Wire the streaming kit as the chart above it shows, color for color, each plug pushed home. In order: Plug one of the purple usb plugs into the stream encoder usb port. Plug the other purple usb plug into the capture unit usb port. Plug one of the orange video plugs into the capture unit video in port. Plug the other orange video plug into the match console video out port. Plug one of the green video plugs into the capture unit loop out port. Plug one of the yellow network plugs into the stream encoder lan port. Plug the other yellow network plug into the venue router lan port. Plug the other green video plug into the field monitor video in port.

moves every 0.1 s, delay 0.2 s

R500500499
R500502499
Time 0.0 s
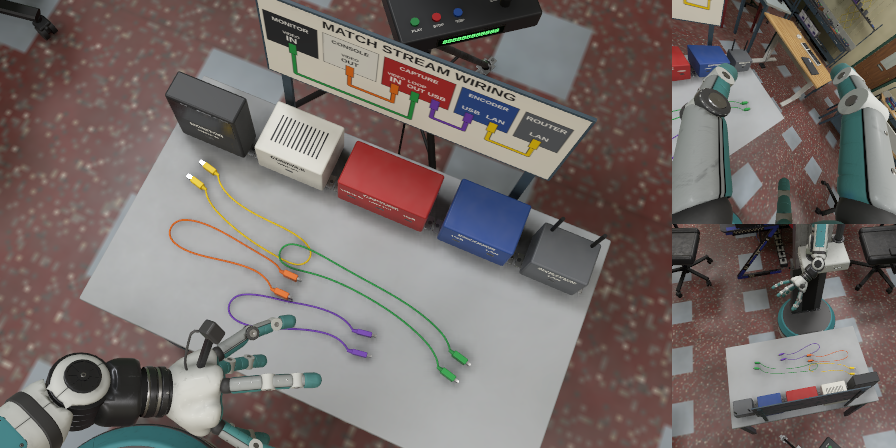C572 R479736273588547503492522403158t500410647i585472647m553573647r447573647l415472647e366656203

R500507499e500507500
R501514499e500516500
R501521499e500521500
R500525500e502521502
R500525500e502521502
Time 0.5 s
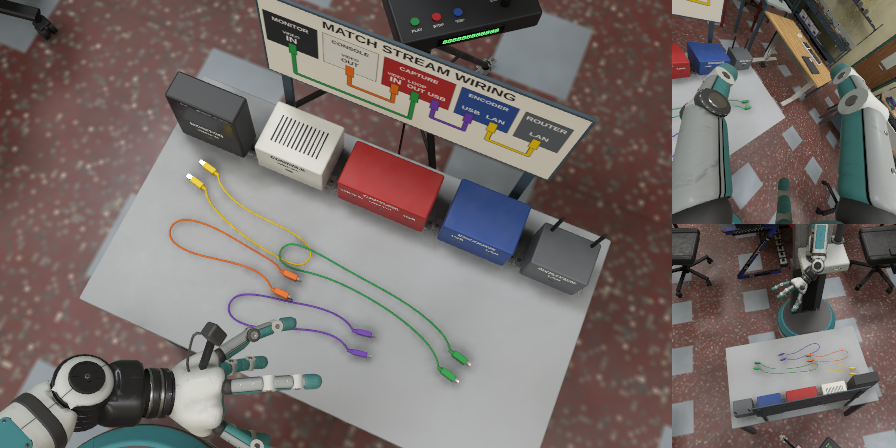C572 R479741272588547503492522403158t500410647i585472647m553573647r447573647l415472647e366661203

R501522499e500521501
R501520499e500521500
R500520499e500521499
R500521499e500521500
R500520499e500521500
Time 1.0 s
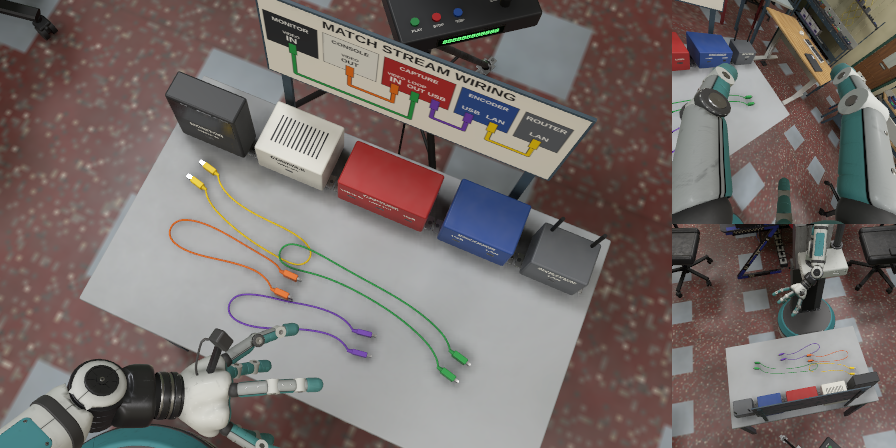C572 R479754273588547503492522403158t500410647i585472647m553573647r447573647l415472647e367673204

R500520499e500521500
R500520500e500521500
R500520500e500521500
R501517499e499521499
R501511499e497519497
